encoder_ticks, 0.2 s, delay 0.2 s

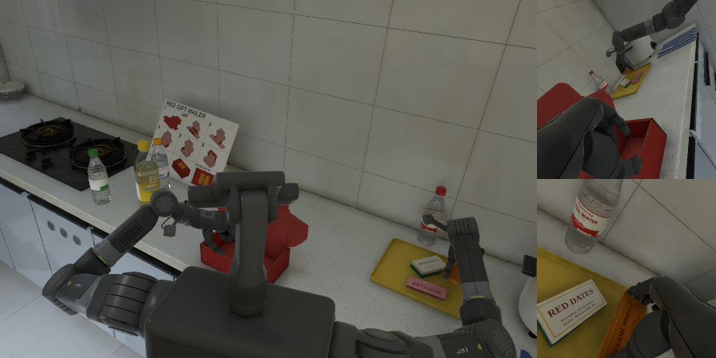R joints 63 46 -35 72 35 -79 38, 635 -466 864, 0 0 -100, 86 -52 0, 96, tips 15 -11 123, 21 104 125, 3 103 125, -13 104 122, -27 95 107. L joints 37 55 -15 120 100 -70 -28, 413 171 944, 10 -35 -93, -32 88 -36, 19, tips 15 -23 124, 16 -71 125, 6 -43 75, -10 -40 66, -21 -39 59. Torso joints 219. Base. Camera -428 -145 1702, 84 21 -51, 27 -96 4
2760,2577,1655,2864,2443,1153,2484,96,15,-11,123,21,104,125,3,103,125,-13,104,122,-27,95,107,2472,2671,1876,3418,3186,1254,1735,19,15,-23,124,16,-71,125,6,-43,75,-10,-40,66,-21,-39,59,219,0,0,2048

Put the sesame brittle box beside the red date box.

2834,2449,1610,2777,2293,1051,2681,85,14,15,128,20,92,128,4,93,126,-13,100,123,-28,98,105,2471,2671,1877,3419,3186,1255,1735,19,15,-23,124,15,-71,125,6,-44,75,-10,-40,66,-21,-39,59,219,0,0,2048
